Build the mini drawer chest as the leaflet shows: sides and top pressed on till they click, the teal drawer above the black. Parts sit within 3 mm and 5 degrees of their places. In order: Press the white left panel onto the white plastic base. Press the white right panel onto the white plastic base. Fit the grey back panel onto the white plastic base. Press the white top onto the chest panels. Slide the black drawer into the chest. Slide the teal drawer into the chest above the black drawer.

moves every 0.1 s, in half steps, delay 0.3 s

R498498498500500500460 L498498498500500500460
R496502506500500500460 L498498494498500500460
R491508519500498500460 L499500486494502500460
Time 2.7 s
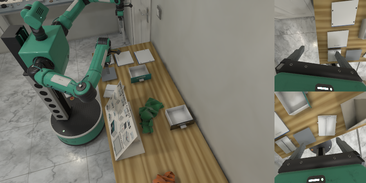C551 R437732497500600500500500400110e418690407 L456719624500600500501500400110e374677667

R485518543500496500460 L502502474488504499460
R480530565500494500473 L502504462482504499476
R475536583500492500500 L503504452476506501500
R472540594502490500500 L505506446474508500500
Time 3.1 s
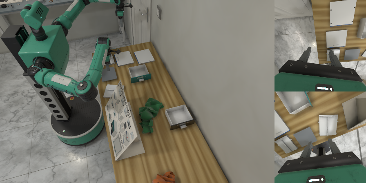C551 R435734503500600500502500400037e421690411 L456720621500600495500495400044e374678667

R470542598502490498500 L506506442472508500500
R468544598500490498500 L504506440472506502500e516510493
R468542598500490500500 L504504440472506502500e516508493
R470542598502492500500 L504504442472508502500
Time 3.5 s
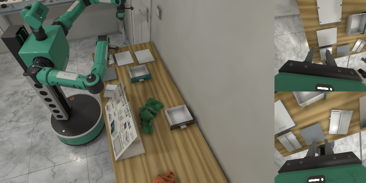C551 R431742520500600500508500400031e426693424 L457721611499598479495479402040e376680667

R470542598502490500500 L504504442470508502500
R470544598502490500500 L503504444472506502500
R470544598502490500500 L503504444472506502500
R470542598502490498500 L504504442472508502500
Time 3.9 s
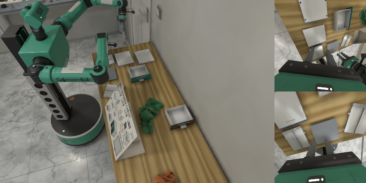C551 R423753545500600499516499401031e432699452 L459723597494589456490455411040e380683665

R470540592502492498500 L503502444472508502500e525518488
R475536585502492500500 L503502450476506505500e519512489
R480528567502494500500 L500500462482504503500
R485518545500496500500 L500500472486504501500
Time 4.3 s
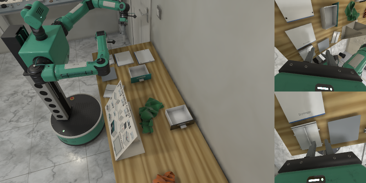C551 R417763567500600500523500403031e430705475 L460725585489578438487437423040e384688664

R493508524 L499498484
R498502506502498498500 L498498492
R498500498
L498498498500500500500
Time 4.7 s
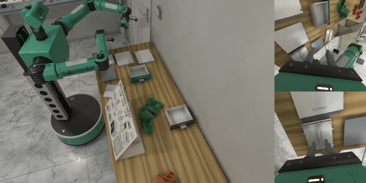C551 R414768579499600499526499404031e427708486 L461725579486571430486429431040e387690662

hold
hold
R498496498 L496498498
L494496496
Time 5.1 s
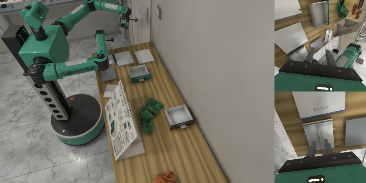C551 R414768579500600500527500404031e427708486 L461725579486570430486429431040e387690662

R496496496
hold
hold
R500502498
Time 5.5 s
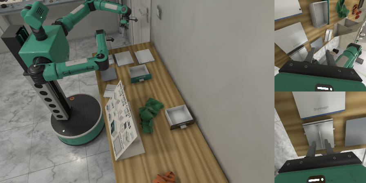C551 R414768578500600500527500404031e427708486 L461725579486570430486429431040e386690662

R498516498
R494532498
R492546496
R494552496
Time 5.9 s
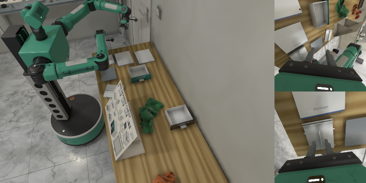C551 R414769578500600500527500404031e427708486 L461725579486570430486429431040e386690662

R496542498
R496528498
R498518498500500500500
R498510498
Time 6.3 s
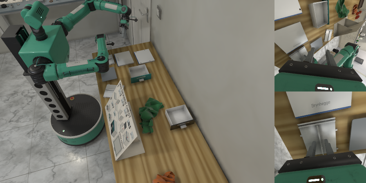C551 R413780578500600500527500404031e426714486 L461725579486570430486429431040e386690662

R498504498
hold
hold
hold
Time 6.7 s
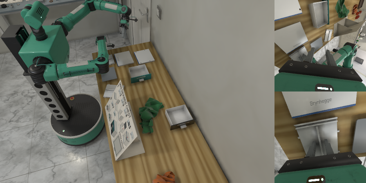C551 R413783578500600500527500404031e426715486 L461725579486570430486429431040e386690662

R498496498500500500470
hold
hold
hold
R498494498 L498500496
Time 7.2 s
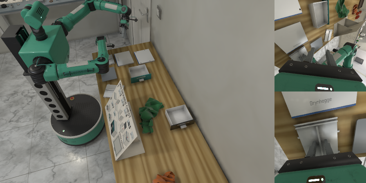C551 R413783578500600500527500404008e426715486 L461725579486570430486429431040e386690662

R500486498502502500500 L498504494
R508468497504504500500 L497506492
R517448491508506502500 L497506490
R529426484516508505500 L497506492
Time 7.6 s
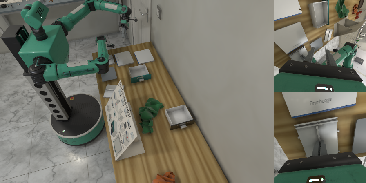C551 R413782578500600500527500404004e426715486 L461725579486570430486429431040e387690662

R545408479524512505500
R560402476528518504500 L498500496
R570406472532522504500
R580416467538524504500
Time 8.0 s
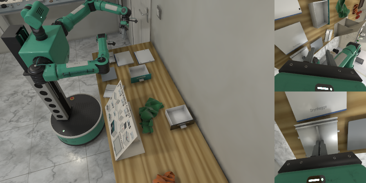C551 R418769576498600509521510403004e430710475 L460727577486570430486429431040e387690662

R590428464544526503500
R599444462548528499500
R601458460548528497500
R592466470542524497500
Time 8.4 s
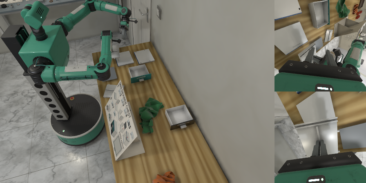C551 R433751571498595531507532405004e432708460 L460727577486570430486429431040e387691662

R573466488534520496500
R550464507522514495500
R527464522510506499500
R510466527
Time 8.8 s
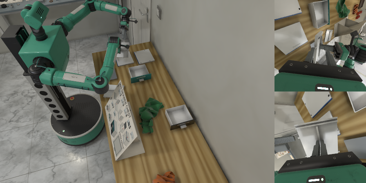C551 R457740563509576564488565425004e429717438 L460727577486571430486429431040e387691662

R503476520
R499486510
R498492502502502498500
hold
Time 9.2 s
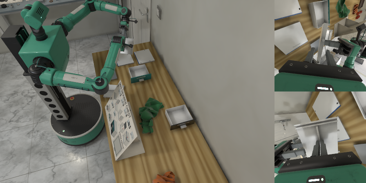C551 R462734567513571569486570430004e430716441 L460727577486570430486429431040e387691662

R496498498500500500500
hold
R498498498
L498498496500500500460
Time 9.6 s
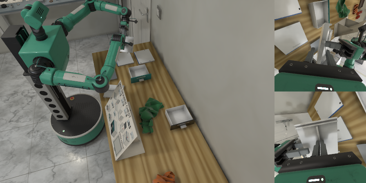C551 R463732569514571569486571431004e430715442 L460727577486571430486429431040e387691662

L498500494498500500500
L498500494
L498500494498502500500
L498500494
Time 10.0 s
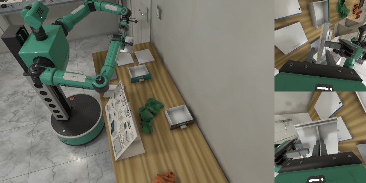C551 R463732569514571569485570430004e430715443 L460727577486570430486429431019e387691662

hold
hold
R496496500502498500540
R496496502502498500540
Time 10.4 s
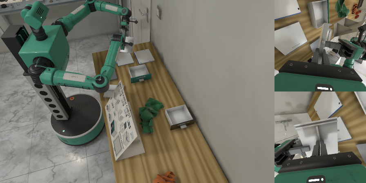C551 R463733568514572568485570430004e430714442 L461728577486569429486428432012e387691662

R498498500500500500540
R498498498500500500534
hold
hold
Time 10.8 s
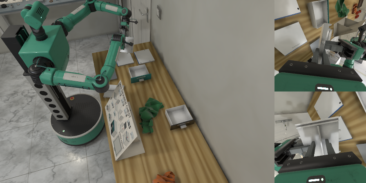C551 R463732569513571569485570430044e430715443 L461728576486569429486428432012e387691662

R496492500
R494486494
R493490492496498500500 L496500502504500500500
R487500491490494501500 L499498516508500498500
R480528497476488503500 L504490540512500497500
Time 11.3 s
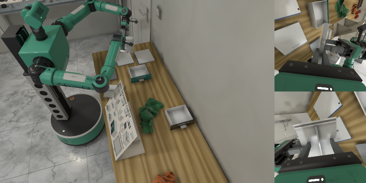C551 R463733568513572568485570430069e430715442 L461727577486569429486428432012e387691662

R473564508462484504500 L508480565518500497500
R471588520450480505500 L509472585524500495500e492472502
R465620516438478504500 L517454605525498492500e484466505
R467634508432476502500 L519436615522498493500e486468503
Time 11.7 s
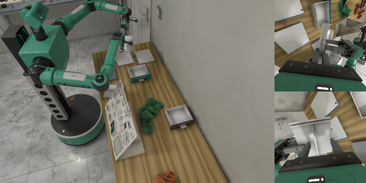C551 R460736567508580559489559420073e431710449 L461727583486574435485433427012e386689663

R471600520442476498500 L510462593524500495500e496478498
R479576517454482497500 L508474573520500497500e496484498
R483550509468488498500 L505482548514500499500
R490526503482494499500 L503488524508500498500
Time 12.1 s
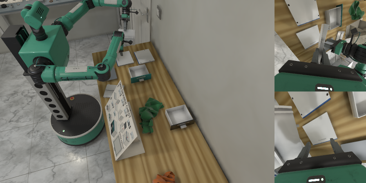C551 R453759573500598522503522402070e430708473 L465720604490587451482450415011e383683664

L500494506504500498500
R498500498498500498500
hold
hold
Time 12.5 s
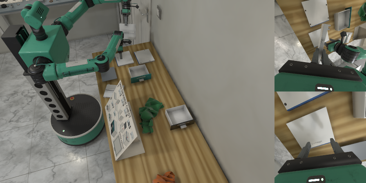C551 R451769575500600501511501401070e428709483 L466717614492591459482458411011e382681664

R500530498
R500560498
R500560500500502502500
R498542500 L498496498
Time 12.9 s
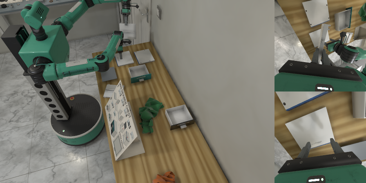C551 R451769575500600500511500401070e427708484 L466717614492591460482459411011e382681664

R498524498
R498512498
R498504498
hold
